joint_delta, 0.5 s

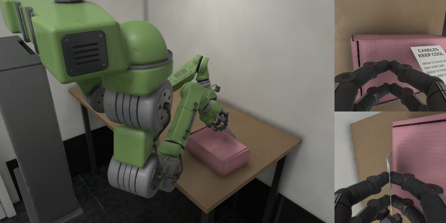R joints -31 -10 47 84 128 102 -5, 577 -2 960, 67 -1 -74, -74 0 -67, 0, tips 18 -6 145, 18 4 146, -18 5 146, -18 -6 147. L joints -1 22 44 42 153 134 -132, 613 93 926, 0 -38 -93, 0 -93 38, 0, tips 18 5 147, 18 -8 147, -18 -6 147, -18 6 147. Torso joints 710. Base. Camera -160 -624 1541, 52 70 -49, 81 -59 0

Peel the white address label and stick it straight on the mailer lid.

R509489485515532476527501t500515492i500476485m500475486r500526485 Lt500496498i500506498m500507497r500493497 B500500500
